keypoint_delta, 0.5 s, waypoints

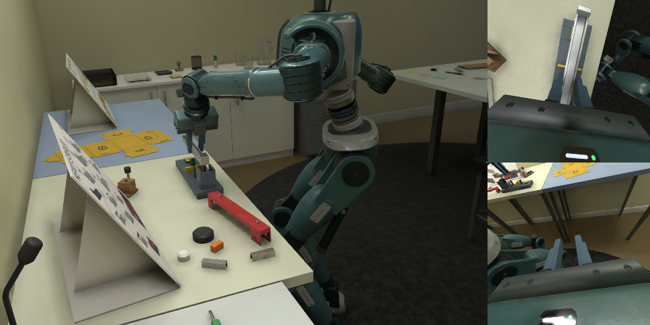R 242 399 1856, -76 47 -46, -52 0 86, 25. L -153 418 1177, -13 93 34, 94 1 34, 21. Base. Camera 524, -1 37 93, 100 4 0

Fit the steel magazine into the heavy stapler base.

R500500500 L501504501494500499507500503 B500500500
